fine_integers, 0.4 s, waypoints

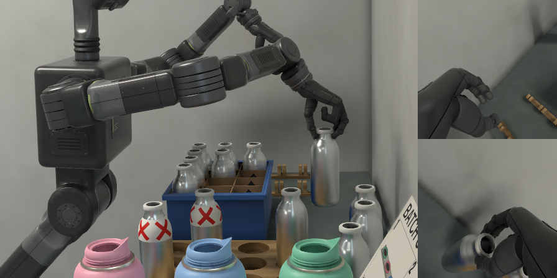R 598 -13 1035, 1 0 -100, 98 17 1, 30, tips 15 23 124, 24 68 125, 6 67 125, -10 40 59, -21 40 53. L 450 441 1153, 0 0 -100, -96 26 0, 26, tips 15 -27 124, 21 -68 126, 4 -67 125, -9 -33 67, -20 -33 62. Base. Camera 550 -1673 1384, -14 97 -21, 99 13 -5
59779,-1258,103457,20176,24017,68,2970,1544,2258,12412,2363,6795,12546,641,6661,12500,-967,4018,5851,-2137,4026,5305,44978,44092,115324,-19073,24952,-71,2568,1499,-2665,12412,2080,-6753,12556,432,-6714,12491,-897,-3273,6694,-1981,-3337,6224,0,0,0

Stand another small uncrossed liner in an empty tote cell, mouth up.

53518,4366,108654,18210,25615,-44,1473,1643,3660,12102,2252,5935,12344,620,6003,12239,-1064,4191,5630,-2133,4120,5148,44971,44094,115328,-19075,24955,-58,2522,1570,-2753,12359,2078,-6770,12559,436,-6640,12415,-951,-3301,6752,-1988,-3382,6259,2,-2,-3
